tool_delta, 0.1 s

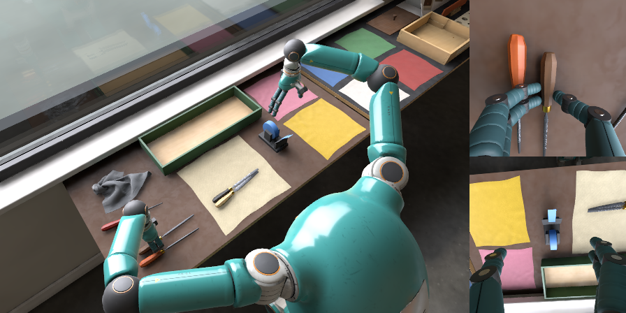R 184 868 911, 0 100 0, -79 0 -61, 126, tips 0 -75 146, 12 74 147, -12 74 147. L -314 1101 451, 1 100 0, -64 0 76, 17, tips 0 16 143, 12 -18 145, -12 -17 145. Base. Camera 1119, -2 80 60, 100 2 0

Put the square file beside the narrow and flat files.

L500500500500500500483t500491497i500508498m500509498
